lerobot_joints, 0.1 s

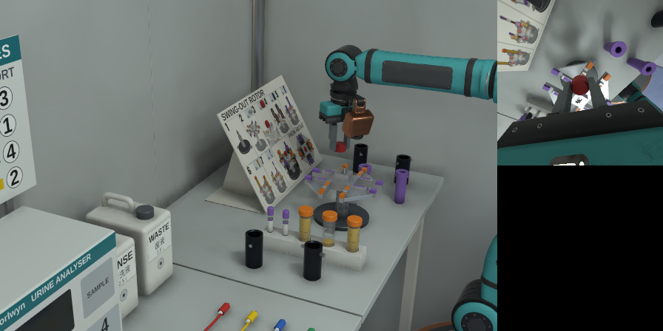R joints -3 -16 108 0 88 -140, 492 24 1024, 0 0 -100, -59 -81 0, 31. Camera -252 1646 1730, 49 -77 -40, -84 -54 1
{"j1.pos": -3.2, "j2.pos": -16.0, "j3.pos": 108.1, "j4.pos": -0.1, "j5.pos": 87.7, "j6.pos": -140.5, "grip.pos": 28}

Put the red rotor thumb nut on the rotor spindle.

{"j1.pos": -9.0, "j2.pos": -18.4, "j3.pos": 109.9, "j4.pos": 0.1, "j5.pos": 88.7, "j6.pos": -144.4, "grip.pos": 19}
